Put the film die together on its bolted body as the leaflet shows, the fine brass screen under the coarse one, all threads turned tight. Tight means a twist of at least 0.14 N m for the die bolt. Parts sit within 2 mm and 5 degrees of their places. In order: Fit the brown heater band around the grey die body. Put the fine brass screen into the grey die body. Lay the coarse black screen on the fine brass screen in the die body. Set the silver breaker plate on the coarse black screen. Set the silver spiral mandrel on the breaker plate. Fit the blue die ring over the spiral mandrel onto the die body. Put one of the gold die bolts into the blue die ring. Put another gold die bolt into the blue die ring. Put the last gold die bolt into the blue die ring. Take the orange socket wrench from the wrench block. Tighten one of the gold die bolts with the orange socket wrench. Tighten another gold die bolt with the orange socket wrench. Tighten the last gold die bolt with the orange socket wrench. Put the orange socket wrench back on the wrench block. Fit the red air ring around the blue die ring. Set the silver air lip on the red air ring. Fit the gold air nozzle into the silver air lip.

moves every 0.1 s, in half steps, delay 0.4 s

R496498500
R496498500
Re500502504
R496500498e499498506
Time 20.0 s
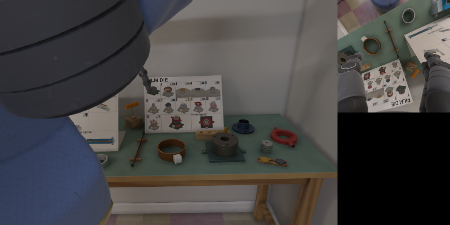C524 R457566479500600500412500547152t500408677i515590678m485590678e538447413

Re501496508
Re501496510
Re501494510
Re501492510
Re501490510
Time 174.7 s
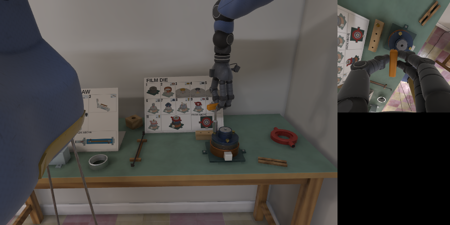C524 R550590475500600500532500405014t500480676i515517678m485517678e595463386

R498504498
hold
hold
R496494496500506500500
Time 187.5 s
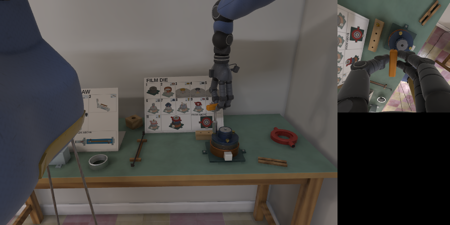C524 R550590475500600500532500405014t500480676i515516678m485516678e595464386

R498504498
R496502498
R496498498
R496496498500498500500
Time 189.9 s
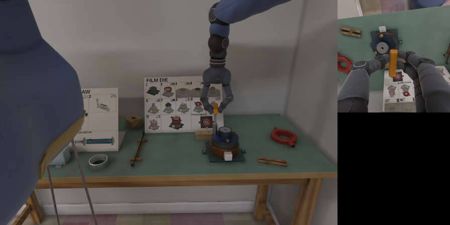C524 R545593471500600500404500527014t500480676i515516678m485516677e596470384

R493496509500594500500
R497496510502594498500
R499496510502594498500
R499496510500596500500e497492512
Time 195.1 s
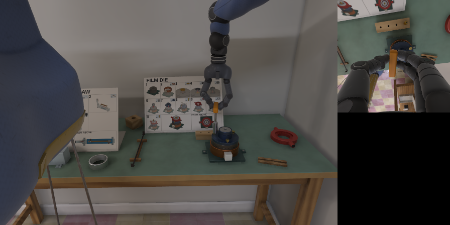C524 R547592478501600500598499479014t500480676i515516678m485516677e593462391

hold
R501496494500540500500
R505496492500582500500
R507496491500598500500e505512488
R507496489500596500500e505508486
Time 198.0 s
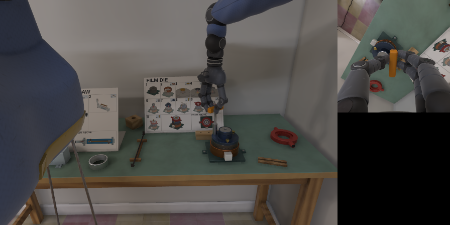C524 R543593474500600500454500589014t500480676i515516678m485516677e595473386

R498494504502552500500
R498494504500552498500e499496508
R499496506500552498500
R499494506500548500500
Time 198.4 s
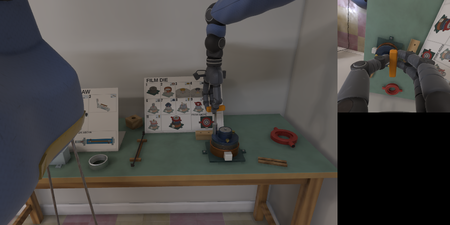C524 R542593475500600500491500600014t500480676i515516678m485517677e595475387

R500494502500536500500
R498496502502524500500
R498496498500498500500
hold
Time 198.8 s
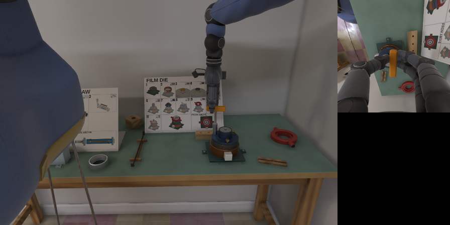C524 R543593476500600500530500596014t500480676i515516678m485517677e595475388

hold
R496496498
hold
hold
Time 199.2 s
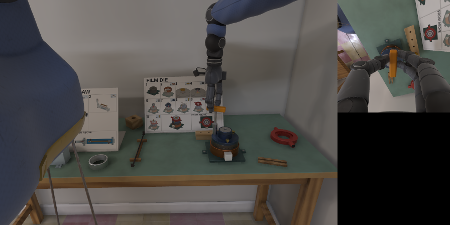C524 R543593476500600500538500593014t500480676i515516678m485517677e595475388

hold
R496494498
R496490498
R498486500
R498484498
R498484498
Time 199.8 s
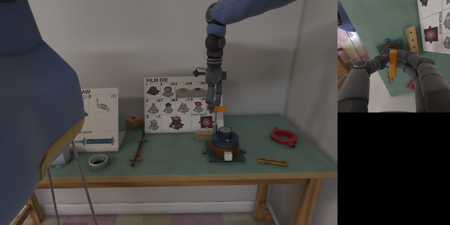C524 R543593476500600500538500593014t500480676i515516678m485517677e595475388

R496488498
R496490498500498500500
R497488494500468500500
R495486486500428500500e503494490
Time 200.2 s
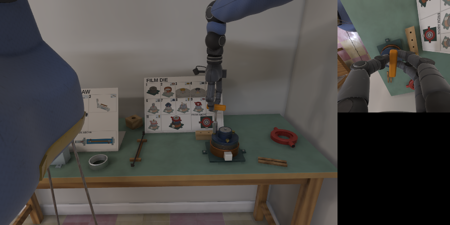C524 R543591477500600500538500593014t500480676i515516678m485517677e595474388

R492486481500408500500e505490488
R492486479500406500500e505490486
R492488479500406500500e505494486
R494488477500404500500e503494486
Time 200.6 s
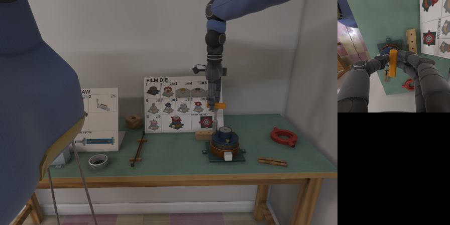C524 R543589475500600500512500599014t500480676i515516678m485517677e595473386

R494490475500404500500e506494482
R496490472500404500500e506494478
R501488470500404500500
R502488472500406500500m500481492
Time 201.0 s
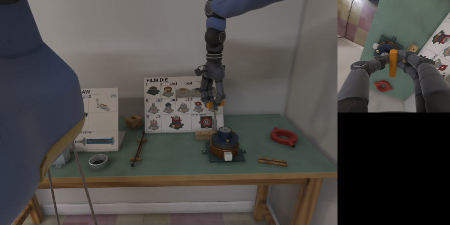C524 R542587471500600500444500583014t500480676i515516678m485517677e596471383

R504490472498408500500
R508488475498408500500e508498473
R512488477500408500500e509494469
R514488477500410500500e507494470
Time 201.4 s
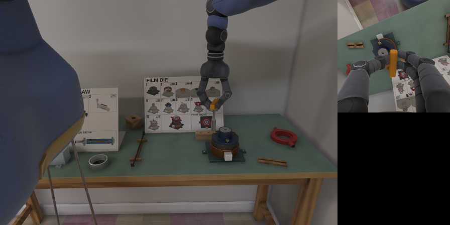C524 R542586465500600501403500524014t500480676i515516678m485517677e598470378

R514490479500412500500
R516494481500412500500
R519494486500412500500
R521496490500412500500e504502478
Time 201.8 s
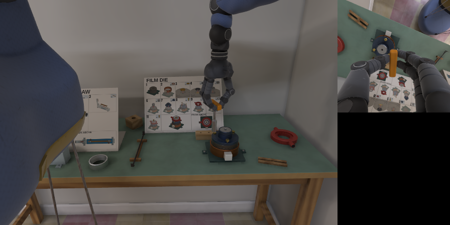C524 R545584460500600500410500456014t500480676i515516678m485517677e600469372

R521496494500412500500e504496482
R520496498500412500500e503496486
R518496498500412500500
R516496497500410500500
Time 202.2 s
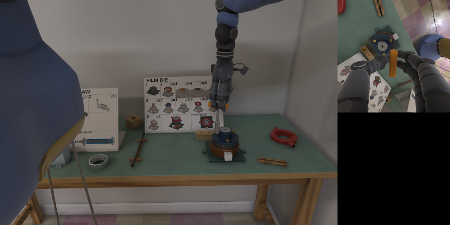C524 R550584457500600500456500410014t500480676i515516678m485517677e601469367

R514496499500410500500
R512496503500410500500e500496498
R510496505502410500500e498494500
R506496505502408500500
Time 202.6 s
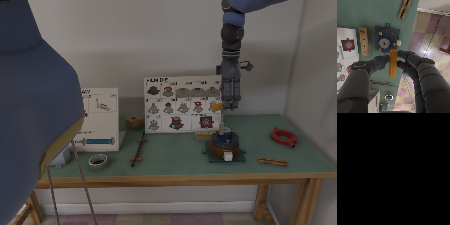C524 R555584457500600500522500403014t500480676i515516678m485517677e601469365

R502496500500404500500
R496496500500404500500
R492496499500404500500e500498502
R490496497500412500500e500492502
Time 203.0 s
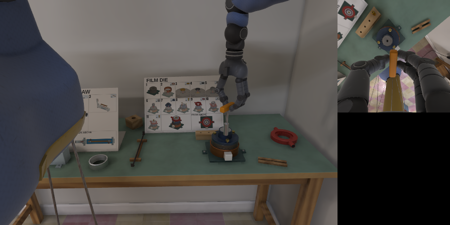C524 R557584458500600500580500440014t500480676i515516678m485517677e601468364

R492496497500446500500
R496496498500480500500
hold
hold
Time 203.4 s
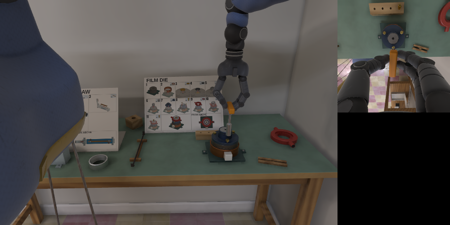C524 R557584458500600500600500506014t500480676i515516678m485517677e601467365

R496496500
R496496504
R497498508
R497500510
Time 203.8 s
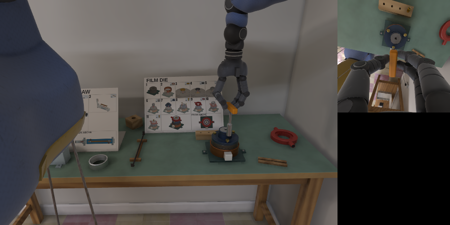C524 R557584458500600500599500515014t500480676i515516678m485517677e601467365

R495500508
R496502504
R498506500
R498506498
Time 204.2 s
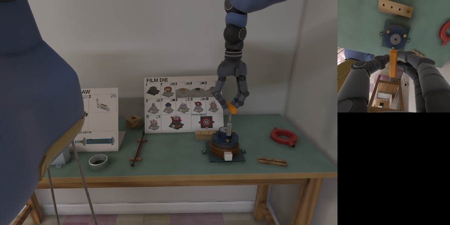C524 R556584460500600500599500515014t500480676i515516678m485517677e601467367

R498506498
R496508498
R496508498
R498506498
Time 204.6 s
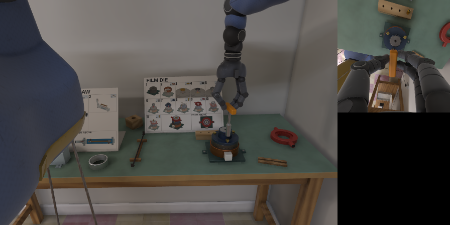C524 R556586461500600500599500515014t500480676i515516678m485517677e600468368

R498506498
R498506498
R498506498
R496506498
